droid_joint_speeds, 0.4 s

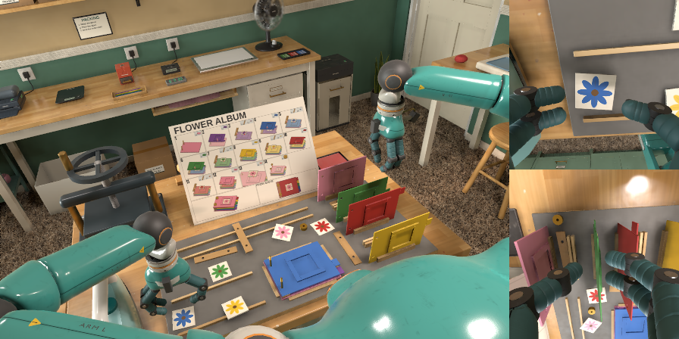R joints 97 75 -68 99 -77 96 48, 474 -276 1064, 1 1 -100, -100 1 -1, 22, tips 0 -20 145, 12 19 146, -12 19 147. L joints 102 91 -99 125 -84 71 -46, 372 317 938, 0 1 -100, -14 -99 -1, 51, tips 0 34 132, 12 -34 133, -12 -34 133. Torso joints 471. Base. Camera -157 262 1638, 78 -23 -59, -35 -93 -10

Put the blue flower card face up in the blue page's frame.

[0.01, 0.00, 0.00, 0.00, 0.00, 0.00, 0.00, 0.83, 0.000, 0.000, 0.000, 0.000, 0.000, 0.000, 0.000, 0.000, 0.000, -0.04, -0.09, -0.18, 0.01, -0.18, -0.20, 0.08, 0.59, 0.000, 0.000, 0.000, 0.000, 0.000, 0.000, 0.000, 0.000, 0.000, -0.001, 0.000, 0.000, 0.000]
